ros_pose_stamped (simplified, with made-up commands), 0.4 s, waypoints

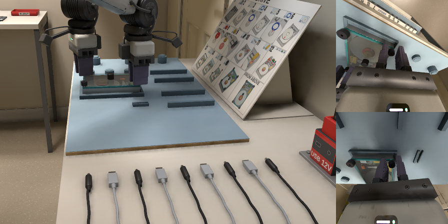R 59 21 56, 0 0 -100, 42 -91 0, 22. L -97 82 56, 0 0 -100, -50 87 0, 22. Base. Camera 144 -859 347, 0 92 -40, 100 2 3
right_pose: {position: {x: 0.0595, y: 0.0210, z: 0.0564}, orientation: {x: 0.977, y: 0.215, z: 0.000, w: 0.000}}
right_gripper: {position: 0.0217}
left_pose: {position: {x: -0.0972, y: 0.0823, z: 0.0557}, orientation: {x: -0.259, y: 0.966, z: 0.000, w: 0.001}}
left_gripper: {position: 0.0217}
base: {forward: 0.0000, left: 0.0000, turn_left: 0.000}

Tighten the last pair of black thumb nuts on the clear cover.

right_pose: {position: {x: 0.0588, y: 0.0211, z: 0.0574}, orientation: {x: 0.895, y: 0.447, z: 0.000, w: 0.000}}
left_pose: {position: {x: -0.0972, y: 0.0821, z: 0.0559}, orientation: {x: -0.492, y: 0.870, z: 0.000, w: 0.001}}
base: {forward: 0.0001, left: -0.0001, turn_left: 0.000}
